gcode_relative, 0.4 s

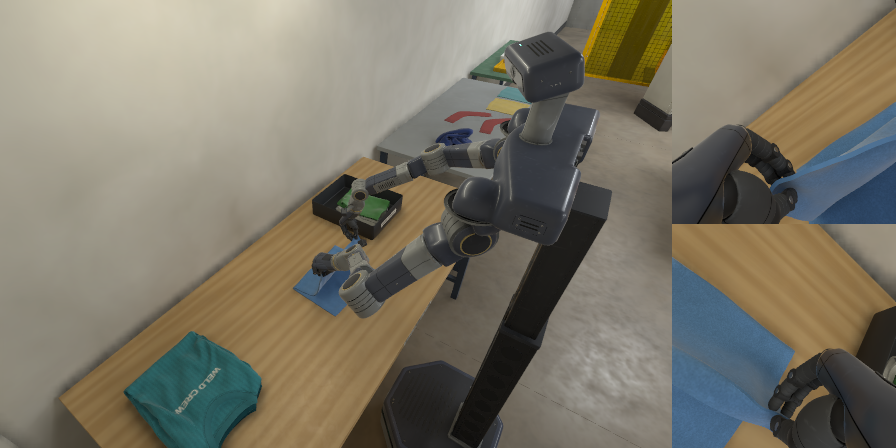R 573 -124 934, -44 0 -90, 90 0 -44, 1, tips 14 40 123, 24 55 125, 6 56 125, -10 43 56, -22 42 51. L 560 120 938, 19 1 -98, -98 0 -19, 0, tips 15 -42 122, 23 -57 125, 6 -55 124, -10 -43 56, -22 -42 51. Base. Camera -24 888 1987, 43 -63 -64, -83 -56 0

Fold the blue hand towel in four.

T1 G91 G1 X-16.7 Y-0.1 Z-15.3 A0.1 B3.6 C0.0 S0.0
T2 G91 G1 X-16.8 Y-0.1 Z-16.1 A-0.4 B0.3 C0.0 S0.0
